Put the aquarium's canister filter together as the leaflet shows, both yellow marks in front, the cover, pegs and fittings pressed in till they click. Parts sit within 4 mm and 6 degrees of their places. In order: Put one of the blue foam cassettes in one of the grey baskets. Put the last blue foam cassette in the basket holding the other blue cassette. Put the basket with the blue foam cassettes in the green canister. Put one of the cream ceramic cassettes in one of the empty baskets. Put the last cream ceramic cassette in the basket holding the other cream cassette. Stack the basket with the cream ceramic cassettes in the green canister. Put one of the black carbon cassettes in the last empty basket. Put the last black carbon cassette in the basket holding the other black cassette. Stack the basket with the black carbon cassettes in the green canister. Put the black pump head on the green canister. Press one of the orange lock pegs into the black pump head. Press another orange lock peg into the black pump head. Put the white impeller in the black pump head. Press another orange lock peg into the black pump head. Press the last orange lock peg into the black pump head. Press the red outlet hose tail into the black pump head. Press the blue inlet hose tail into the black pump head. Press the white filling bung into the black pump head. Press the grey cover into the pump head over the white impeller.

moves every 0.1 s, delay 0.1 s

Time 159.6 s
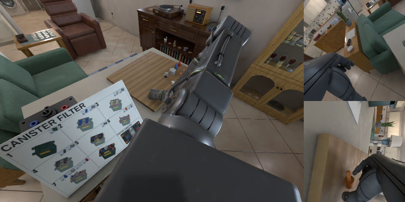C552 R506634370505571570400500507027t513512604i513566605m505536562r491534556l482533550e562536345 L371538231500600500589500455081t513510603i518411604m503410605r489410602l476412586e429497153 E437552

R501494501482500501500
R501494501479500502500
R501494502477500502500
R501494502476500502500e511490489
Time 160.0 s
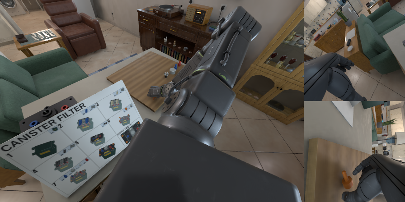C552 R506633370503585552400500507027t513512604i513566605m505536562r491534556l482533550e564530342 L371538231500600500589500455081t513510603i518411604m503410605r489410602l476412586e429497154 E437552

R501494502476500501500
R501494502476500501500
R501495502476500502500
R501495502476500502500
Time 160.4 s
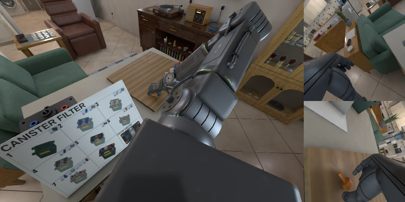C552 R506631370502596526400500507027t513512604i513566605m505536562r491534556l482533550e568530339 L371538231500600500589500455081t513510603i518411604m503410605r489410602l476412586e429497154 E437552

R501496502476500502500
R501496502476500502500
R500497503476500502500
R500498503476500501500
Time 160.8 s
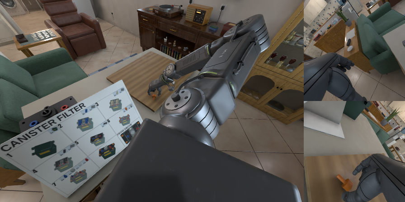C552 R506631370500600498400500507027t513512604i513566605m505536562r491534556l482533550e571536338 L371538231500600500589500455081t513510603i518411604m503410605r489410602l476412586e429497154 E437552

R500499504476499501500e491520511
R501501503476499502500e490524512
R501502503476500502500
R501503503476500502500
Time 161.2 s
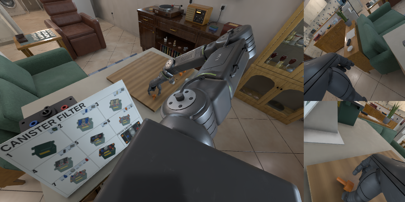C552 R506631370498595470400500506027t513512604i513566605m505536562r491534556l482533550e568544342 L371538231500600500589500455081t513510603i518411604m503410605r489410602l476412586e429497153 E437552

R501504503477500501500
R500504503478500501500
R500503502481500501500
R500502501485500501500
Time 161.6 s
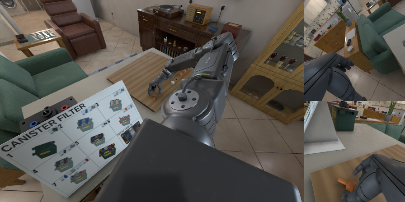C552 R506632371496584446400500506027t513512604i513566605m505536562r491534556l482533550e560550347 L371538231500600500589500455081t513510603i518411604m503410605r489410602l476412586e429497153 E437552

R500500500490500500500
hold
hold
R501500499500500500500
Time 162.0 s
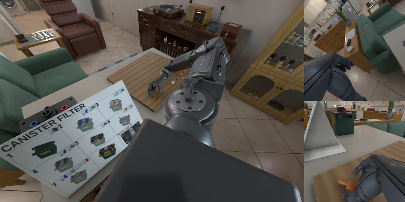C552 R506633371496579438400500506027t513512604i513566605m505536562r491534556l482533550e558553349 L371538231500600500589500455081t513510603i518411604m503410605r489410602l476412586e429497153 E437552

hold
hold
R500499499
hold
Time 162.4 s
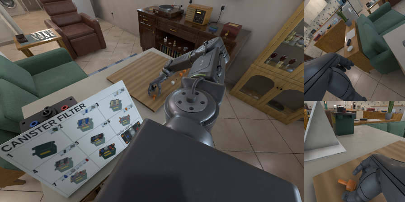C552 R506633371496579439400500506027t513512604i513566605m505536562r491534556l482533550e558553349 L371538231500600500589500455081t513510603i518411604m503410605r489410602l476412586e429497153 E437552

hold
R501502499500501500500
R502505499500503500500
R502507500500504500500
R501507500
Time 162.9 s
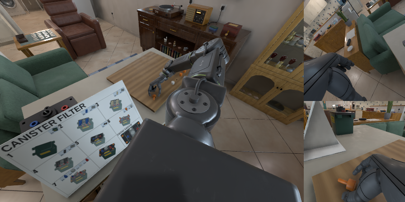C552 R506634371495579438400500509027t513512604i513566605m505536562r491534556l482533550e558554348 L371538231500600500589500455081t513510603i518411604m503410605r489410602l476412586e429497153 E437552

R501504499500502500500
hold
hold
hold
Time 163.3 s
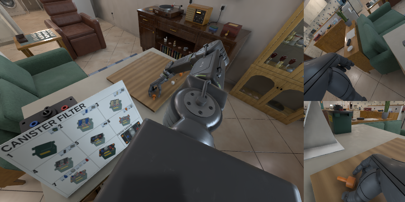C552 R506635371493579438401500511027t513512604i513566605m505536562r491534556l482533550e559555348 L371538231500600500589500455081t513510603i518411604m503410605r489410602l476412586e429497153 E437552

hold
Rt500505500i500495500
hold
Rt500505500i500495500
Rt500504500i500495500
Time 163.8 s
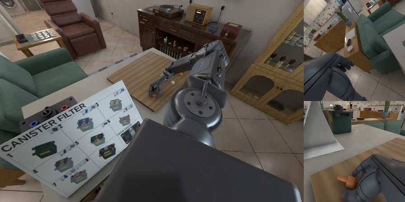C552 R506635371493579438401500511020t513516604i513562606m505536562r491534556l482533550e559555348 L371538231500600500589500455081t513510603i518411604m503410605r489410602l476412586e429497153 E437552

Rt499504500i499495500
Rt499504500i499495500
Rt500504500i500494500
Rt500504500i500494500
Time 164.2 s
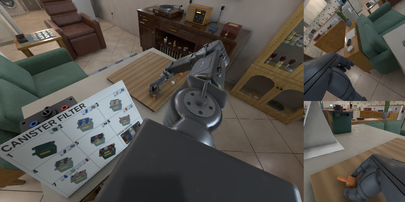C552 R506635371493579438401500511013t512521605i512556606m505536562r491534556l482533550e559555348 L371538231500600500589500455081t513510603i518411604m503410605r489410602l476412586e429497153 E437552

Rt500504500i501494500
Rt500500499i500498500
Rt501510497i502489496m500500499r500500499l501500499
R500500499t502520494i503480492m500500497r500500497l501500498
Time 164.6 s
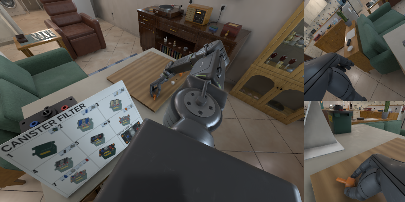C552 R506635371493579438401500511010t513522604i513552606m505536562r491534555l482533550e559555348 L371538231500600500589500455081t513510603i518411604m503410605r489410602l476412586e429497153 E437552

Rt503527490i505475488
Rm500500497l501500498
R500494499t503527489i505475488m500500497r500500498l501500498
R500487499r500500498
